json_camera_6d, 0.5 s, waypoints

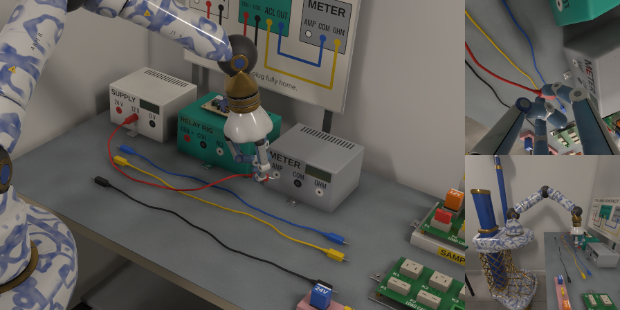R 45 35 1425, 15 84 52, 99 -11 -10, 17, tips 0 26 106, 11 1 142, -12 2 143. Base. Camera 863, 6 -85 -53
{"arm": {"position": [0.045, 0.035, 1.425], "rotation": [0.022, -0.528, 0.849, 0.989, -0.113, -0.096], "gripper": 0.017, "thumb": [0.000, 0.026, 0.106], "index": [0.011, 0.001, 0.142], "middle": [-0.012, 0.002, 0.143]}, "base": [0.000, 0.000, 0.000]}

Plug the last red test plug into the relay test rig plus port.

{"arm": {"position": [-0.076, -0.009, 1.484], "rotation": [-0.491, -0.479, 0.727, 0.853, -0.435, 0.289], "gripper": 0.002, "thumb": [0.000, 0.026, 0.106], "index": [-0.007, 0.001, 0.132], "middle": [0.007, 0.000, 0.132]}, "base": [0.000, 0.000, 0.000]}
